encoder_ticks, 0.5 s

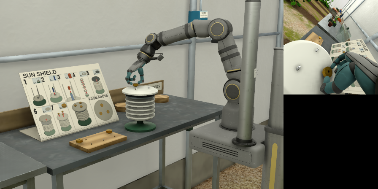R joints 0 15 16 94 32 56 -72, 469 203 1031, 0 -1 -100, 29 96 -1, 16, tips 14 19 91, 14 59 92, 5 37 62. Torso joints 516. Base. Camera -687 1350 1355, 68 -70 -22, -72 -70 0
2045,2216,2233,3112,2416,2682,1224,16,14,19,91,14,59,92,5,37,62,516,0,0,2048

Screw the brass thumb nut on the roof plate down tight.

2066,2310,2264,2991,2400,2840,1047,9,15,23,90,15,53,92,5,37,61,516,0,0,2048
